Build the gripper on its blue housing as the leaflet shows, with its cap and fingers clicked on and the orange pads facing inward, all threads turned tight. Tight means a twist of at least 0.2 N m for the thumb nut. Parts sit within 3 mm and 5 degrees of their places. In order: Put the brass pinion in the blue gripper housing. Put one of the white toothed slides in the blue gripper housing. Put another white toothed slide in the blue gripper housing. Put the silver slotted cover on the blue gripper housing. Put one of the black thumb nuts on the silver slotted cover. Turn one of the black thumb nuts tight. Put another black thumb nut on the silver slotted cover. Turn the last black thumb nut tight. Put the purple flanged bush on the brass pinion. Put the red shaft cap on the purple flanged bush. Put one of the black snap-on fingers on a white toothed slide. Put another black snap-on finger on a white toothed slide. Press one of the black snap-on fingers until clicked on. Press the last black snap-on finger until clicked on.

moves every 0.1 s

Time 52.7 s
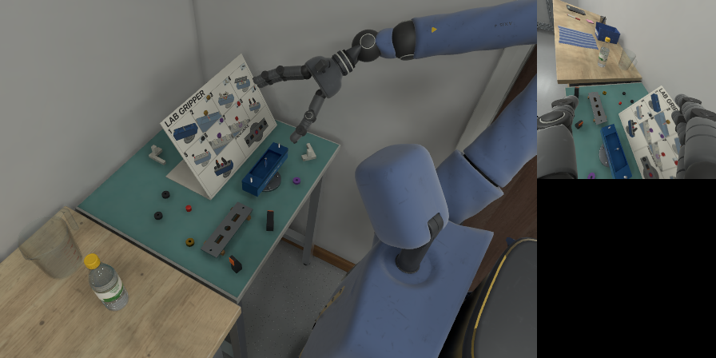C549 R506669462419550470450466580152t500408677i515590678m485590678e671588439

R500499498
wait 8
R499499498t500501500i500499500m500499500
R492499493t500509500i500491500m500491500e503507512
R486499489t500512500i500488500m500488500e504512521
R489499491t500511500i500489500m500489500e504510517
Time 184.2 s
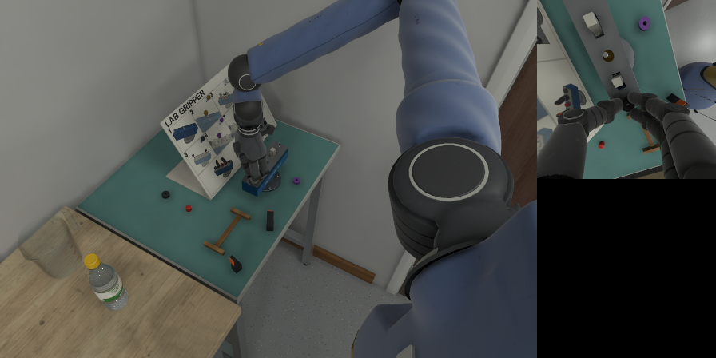C549 R486734463500600500549500413008t500483676i515511678m485517678e578592471

R500500499500548500500e500506500
R499500499500549500500
R500499499500548500500
R500500499501548500500e500503501
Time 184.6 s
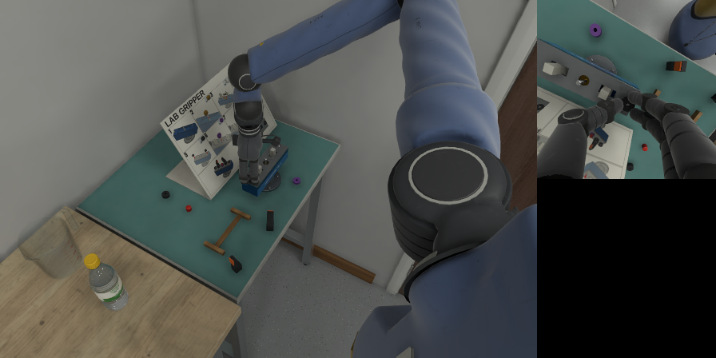C549 R486734463501600499480499402008t500483676i515512678m485516678e579593471

R500500499501549500500
R500500499500549501500e501504500
R500500499500549501500t500503499
R500500500501548500500e501505500
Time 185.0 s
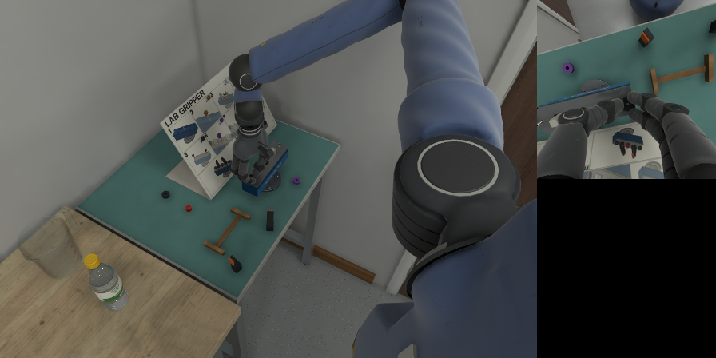C549 R486734462500600499420499439006t500484676i515511678m485515677e580594471

R500500500501548500500
R500500499501549500500e501505500
R501500499500549500500
R501500500500549500500e501505500
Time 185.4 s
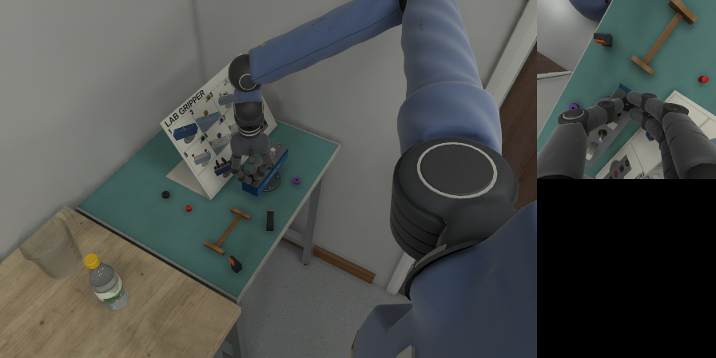C549 R486734462500600499400500506006t500484676i515510678m485515677e581596471

R501500499501549500500
R501500499501549500500e500506500
R502500499500549500500
R502500499500548500500e500506500
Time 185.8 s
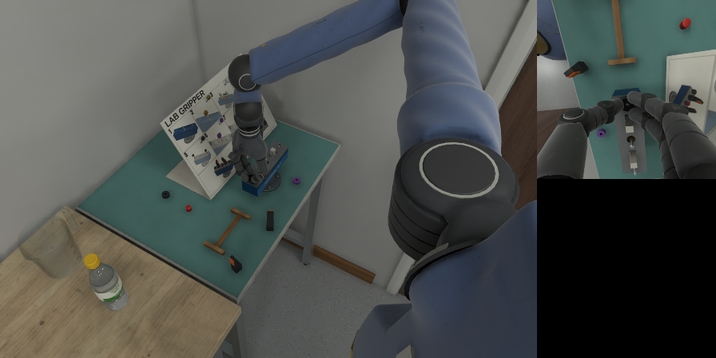C549 R486734462500600499429500571006t500484676i515510678m485515677e582598471

R502500499500547499500
R502500499500532499500
R502500499500514500500
hold
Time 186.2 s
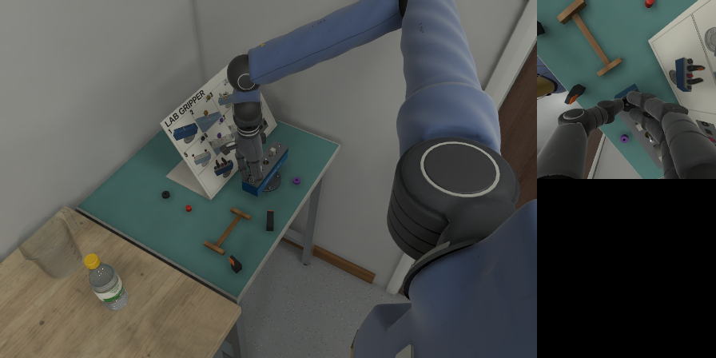C549 R485734462500600499460501592006t500484676i515510678m485515677e582599471

hold
R503495499i500498500
R503490499t500501500i500499500m500499500
R503488499t500499500i500500499m500501500e504502499
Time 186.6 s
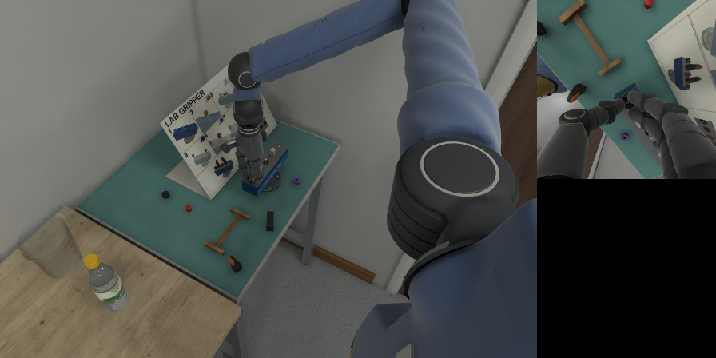C549 R486732462500600499460501592003t500486675i515510678m485514677e583599470

R502489498500497500500t500496500i500501499m500503500e503503499
R501493498500480500500t500489501i500513500m500510501e499500500
R502497499500463500500t500491501i500513501m500508501e495497500
R501499500500454500500
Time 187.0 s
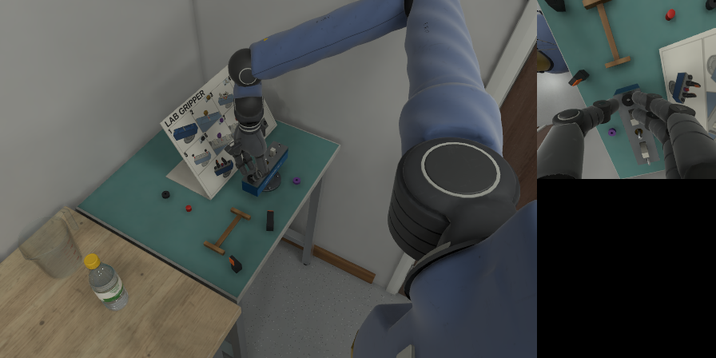C549 R486730462500600499430501571022t500476676i515520678m485522678e584598470

R501498500500452500500i500505500m500503500e498496501
R502498500500453500500t500499500
R501499500500454500500m500501500e498496501
R501499500500452500500
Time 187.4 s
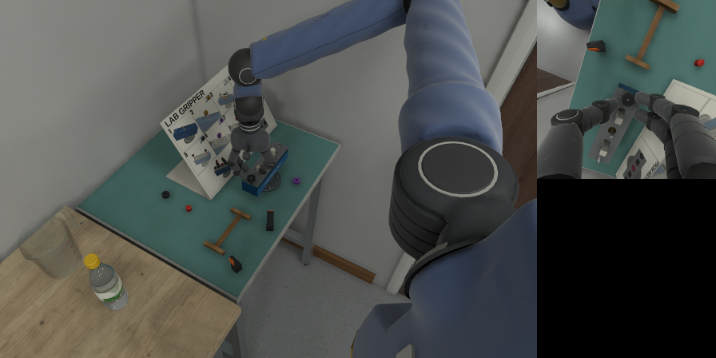C549 R487730462500600499401500517025t500475676i515523678m485523678e583596470

R500498500500453500500e498497501
R500498500500453500500
R500499500500453500500e498497501
R501499500500453500500
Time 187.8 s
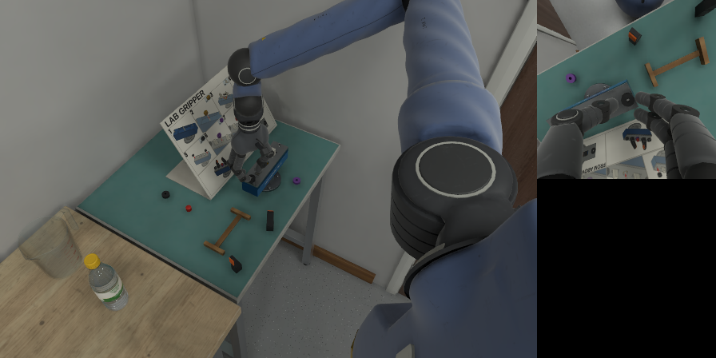C549 R486730463500600499419500441026t500475676i515523678m485524678e582595470

R500498500500453500500
R500498500500453500500e498497501
R500499499500453501500
R499499499500453501500
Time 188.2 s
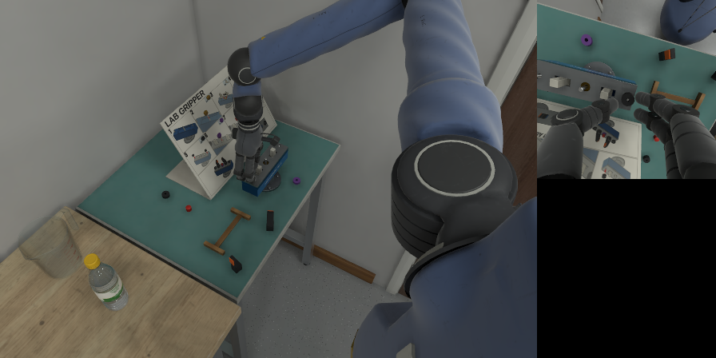C549 R486730463500600499476499403026t500475676i515523678m485524678e582593471

R500498499500451500500e495497501
R500498499500451500500
R500498499500451500500e496499500
R501499498500451500500
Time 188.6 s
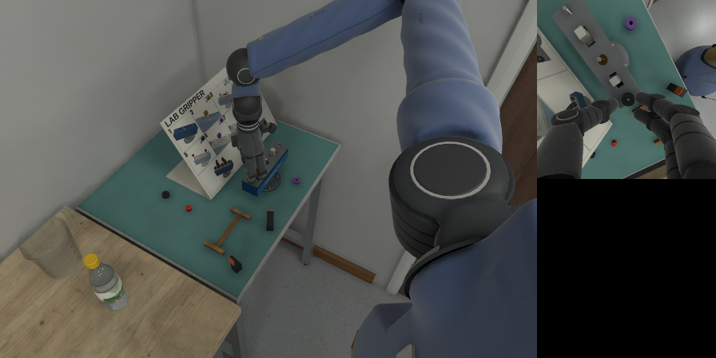C549 R485730463500600500547499412026t500475676i515523678m485524678e580591471

R500498498500451500500
R499497498500451500500e496498501
R500499497500450500500
R500499498500451501500
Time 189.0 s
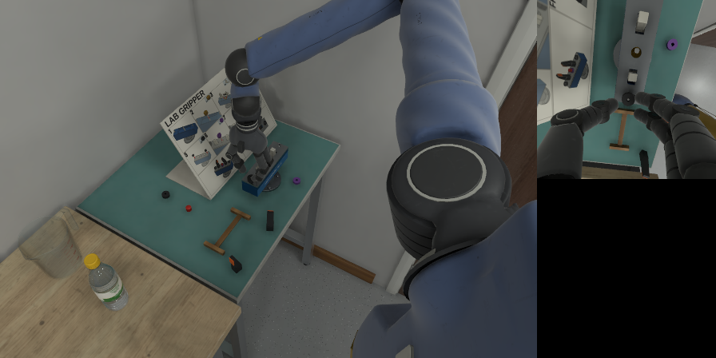C549 R485730463500600500594500467026t500475676i515523678m485524678e579591471

R501502498500460500500
R501508498500480500500
R501513499
R501512499e493507501
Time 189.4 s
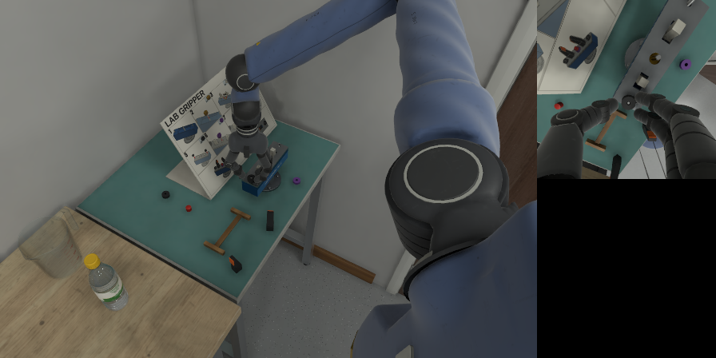C549 R485734462500600500600500494026t500475676i515523678m485524678e576590471

R501508499
hold
hold
hold
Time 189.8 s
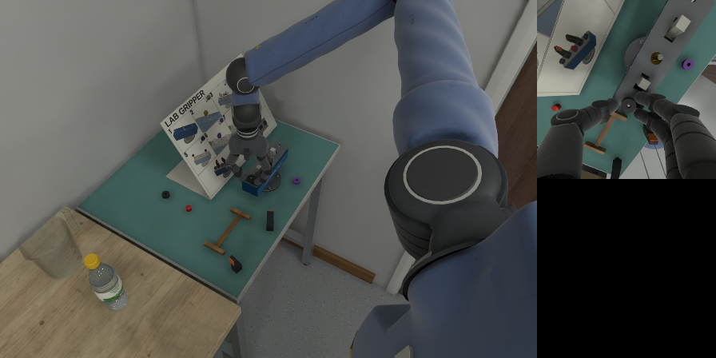C549 R485736463500600500600500493026t500475676i515523678m485524678e576591471

hold
R501498499t500505500i500496500m500496500
R502497499
Ri500496500m500495500
Rt500505500i500496500m500495500
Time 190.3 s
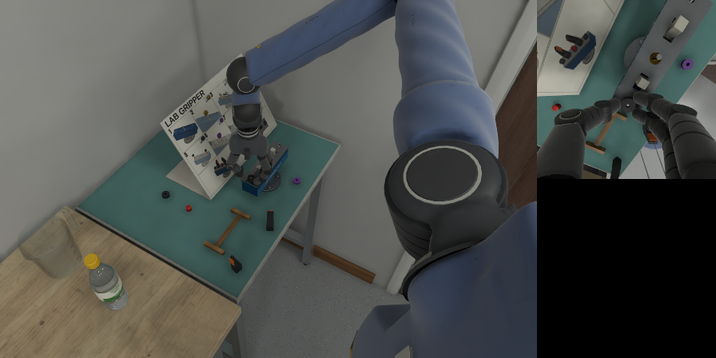C549 R485735462500600500600500493018t500479677i515520678m485520678e576591471

R501499499500504500500t500499500i500496500m500495500
R501499499500510500500i500496500m500501500
R501498499500518500500t500505498i500498499m500497499
R501498499500525500500t500515495i500492497m500490496
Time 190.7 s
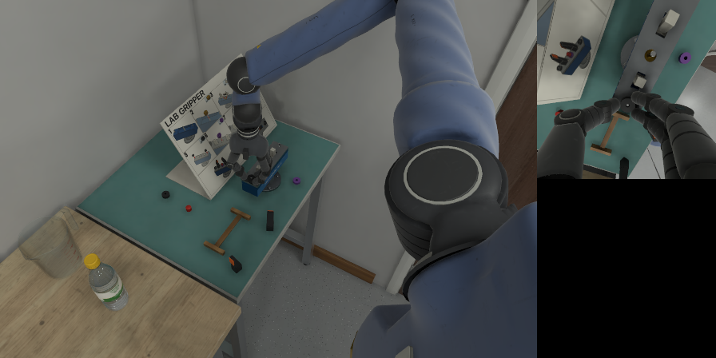C549 R485735463500600500598500479016t500479677i515517678m485519678e576591471

R501499499500528500500t500523491i500486494m500483494
R501499499500528500500t500523490i500484493m500483493e500504500
R502498499500527500500i500484493m500483493
R502498499500524500500
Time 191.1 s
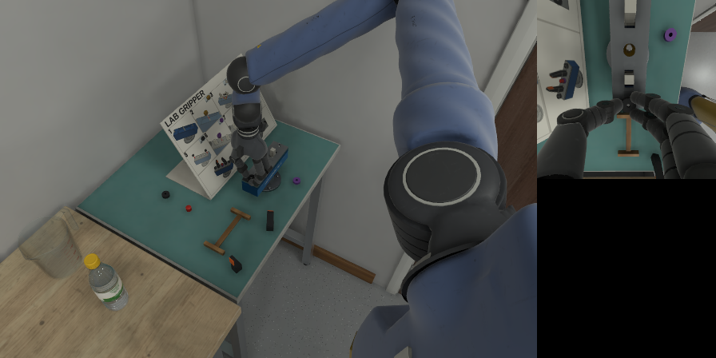C549 R485735463500600499581500441011t500483676i515515677m485516677e577591471

R502499499501517500500
R501498499501509500500
R501498499500504500500
hold
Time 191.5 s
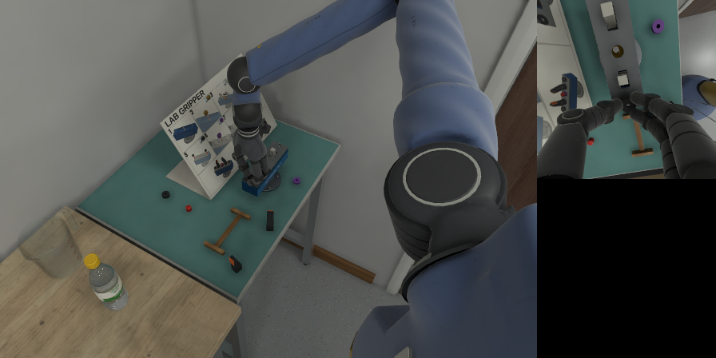C549 R485735463500600500570500429011t500483676i515515677m485517677e577591471

hold
R502498499500517500500e500506500
R502498499500531500500
R502499499500526500500
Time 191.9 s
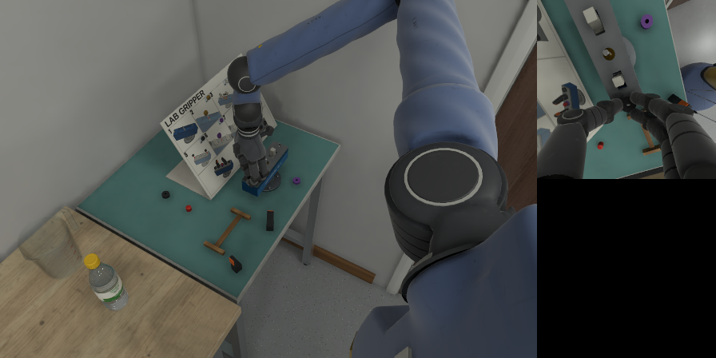C549 R485735463500600500552500415011t500483676i515515677m485517678e578592471

R502499499500514500500
hold
R501498498500502500500
hold
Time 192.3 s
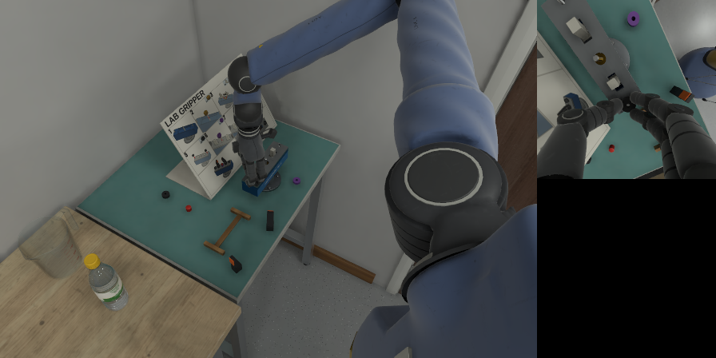C549 R486735463500600500542500409010t500483676i515515677m485517678e578592471

hold
R501499499500516500500
R502499499500530500500
R502498499500525500500
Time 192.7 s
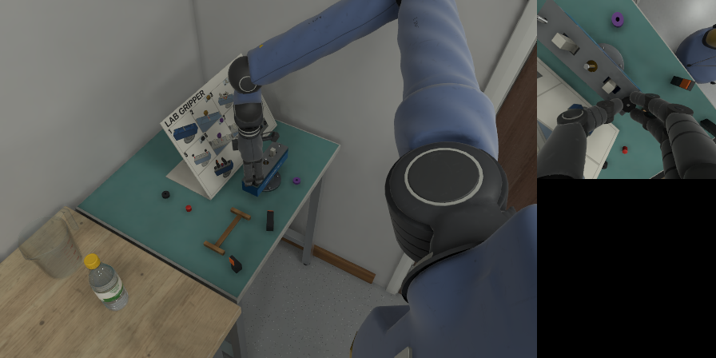C549 R486735463500600500517500401011t500483676i515514677m485517678e578592471

R501499499500514500500
R501499498i500486495m500482493
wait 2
Rt500517493i500490496m500486495
Rt500506498i500497499m500495499
R501498499t500499500i500501500m500501500
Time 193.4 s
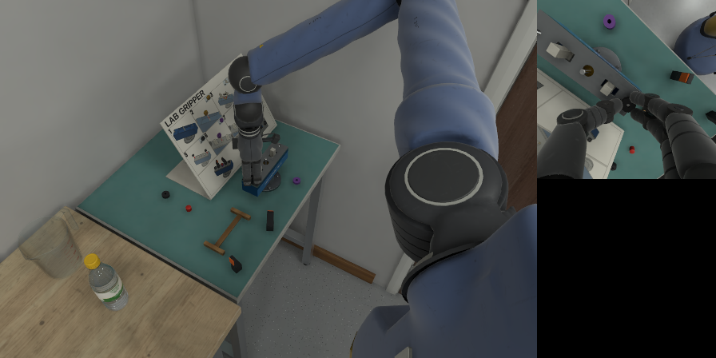C549 R486735463500600500510500401012t500482676i515515677m485518678e578592471

Rt500498500i500502500m500502500
Rt500497500i500503500m500503500
R500499499500501500500t500497500i500504500m500503500
hold
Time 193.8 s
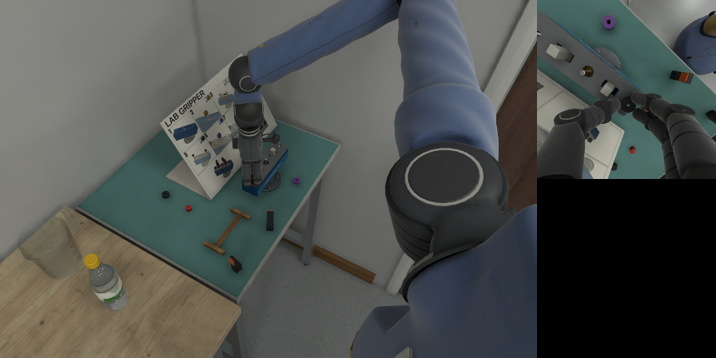C549 R486735463500600500510500400018t500479677i515517677m485521678e578592471

Ri500503500
Rm500500499
R501498498
hold
hold
